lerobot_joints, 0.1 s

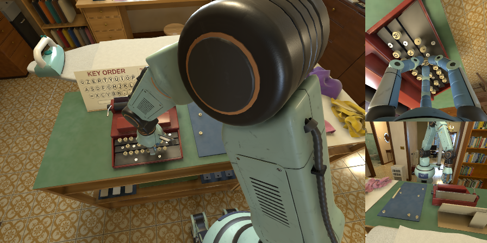R joints -38 25 115 -14 32 -69, 348 276 905, 7 -1 -100, -48 87 -4, 13, tips 0 -15 146, 12 7 147, -14 7 146. Torso joints 277. Base. Head -8 56. Camera 43 201 1515, 55 -8 -83, -14 -99 0
{"j1.pos": -38.5, "j2.pos": 25.4, "j3.pos": 114.7, "j4.pos": -14.3, "j5.pos": 31.8, "j6.pos": -68.8, "grip.pos": 9, "thumb_x.pos": 0.0, "thumb_y.pos": -14.7, "thumb_z.pos": 146.3, "index_x.pos": 12.2, "index_y.pos": 6.6, "index_z.pos": 146.6, "middle_x.pos": -13.6, "middle_y.pos": 7.0, "middle_z.pos": 146.3, "t1.pos": 277.2, "forward.pos": 0.0, "left.pos": 0.0, "turn_left.pos": 0.0, "pan.pos": -7.9, "tilt.pos": 56.2}

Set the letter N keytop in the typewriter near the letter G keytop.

{"j1.pos": -39.1, "j2.pos": 26.8, "j3.pos": 114.0, "j4.pos": -14.8, "j5.pos": 31.1, "j6.pos": -69.1, "grip.pos": 7, "thumb_x.pos": 0.0, "thumb_y.pos": -13.3, "thumb_z.pos": 145.7, "index_x.pos": 9.8, "index_y.pos": 6.2, "index_z.pos": 145.1, "middle_x.pos": -11.3, "middle_y.pos": 5.6, "middle_z.pos": 145.3, "t1.pos": 277.2, "forward.pos": 0.2, "left.pos": 0.2, "turn_left.pos": 0.0, "pan.pos": -7.9, "tilt.pos": 56.0}
